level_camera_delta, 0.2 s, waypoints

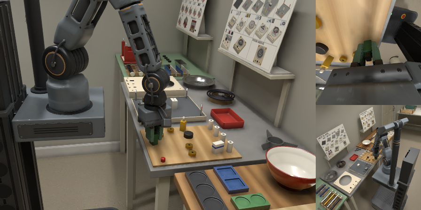R 8 462 816, 0 100 0, -86 0 -51, 19. Base. Camera 501, 2 40 92, 100 -5 0

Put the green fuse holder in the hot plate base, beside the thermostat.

R500485500500500500481 B500500500
